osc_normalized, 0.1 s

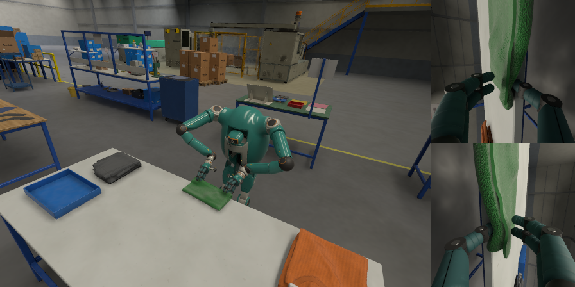R 468 -98 28, 92 16 -36, 36 6 93, 26, tips 0 -21 145, 12 23 146, -12 21 146. L 471 116 26, 92 -16 -35, -35 6 -94, 28, tips 0 23 145, 12 -23 146, -12 -23 146. Base. Camera 1433 555 909, -78 -44 -45, -51 86 5

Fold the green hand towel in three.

[0.002, 0.000, 0.008, -0.004, 0.022, 0.000, 0.87, 0.000, 0.042, -0.015, 0.000, -0.035, -0.007, 0.000, -0.034, -0.009, 0.005, -0.003, 0.010, 0.005, 0.025, 0.000, 0.58, 0.000, 0.000, 0.000, 0.000, 0.000, 0.000, 0.000, 0.008, 0.006, 0.000, 0.000, 0.000]
